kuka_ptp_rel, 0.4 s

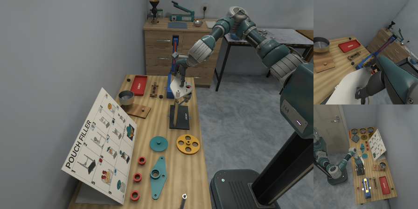R joints 131 56 -129 116 -105 99 -50, 496 -310 254, 10 -1 -100, 23 -97 3, 89, tips 15 -4 125, 21 91 128, 4 107 125, -13 96 122, -28 95 107. Torso joints 632. Base. Camera 639 461 734, -3 -76 -65, -100 3 0

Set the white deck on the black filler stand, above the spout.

PTP_REL {A1 -0.90, A2 0.26, A3 -0.48, A4 0.31, A5 -0.74, A6 -1.10, A7 0.76}
GRIP(73.7)
